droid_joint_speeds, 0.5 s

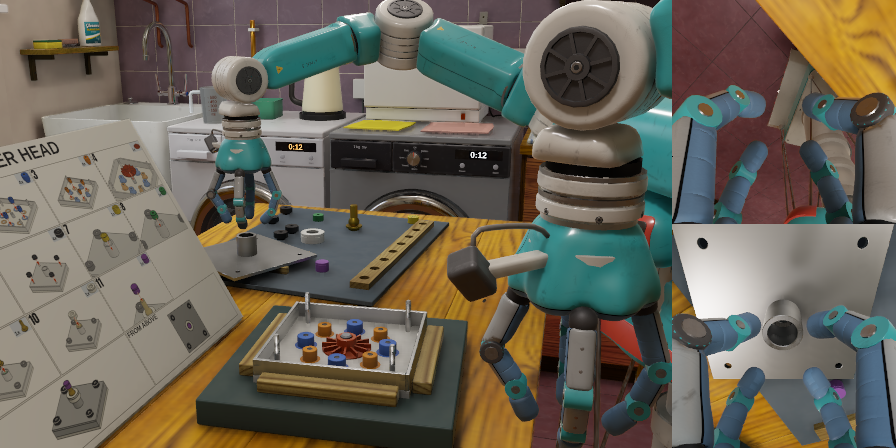R joints 111 76 -115 82 -63 75 34, 519 -433 90, 0 0 -100, -97 26 0, 44, tips 0 -29 123, 29 0 123, 0 29 123, -29 0 123. L joints 137 83 -123 122 -62 73 23, 379 302 146, 1 0 -100, 88 -47 1, 38, tips 0 25 123, 25 0 123, 0 -26 123, -25 0 123. Torso joints 331. Base. Camera 606 666 383, -20 -94 -27, -98 21 -1

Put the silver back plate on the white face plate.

[-0.07, -0.05, -0.09, 0.02, 0.01, -0.17, 0.00, 0.71, 0.000, 0.007, 0.000, -0.010, 0.000, 0.000, 0.000, -0.007, 0.000, 0.008, 0.000, 0.000, 0.00, 0.00, 0.00, 0.00, 0.00, 0.00, 0.00, 0.70, 0.000, 0.000, 0.000, 0.000, 0.000, 0.000, 0.000, 0.000, 0.000, 0.000, 0.000, 0.000, 0.001, 0.000, 0.000, 0.000]
